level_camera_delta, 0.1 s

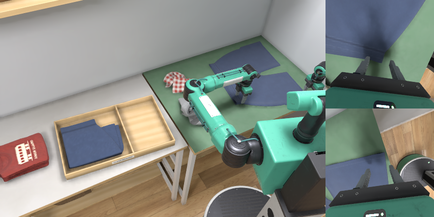R 935 1328 1256, 0 100 1, 28 1 -96, 57. L 507 1332 1219, 0 100 0, 33 0 -94, 60. Base. Camera 2166, 2 76 64, 100 -3 0

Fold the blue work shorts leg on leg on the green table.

R498514501 L501515501 B500500500
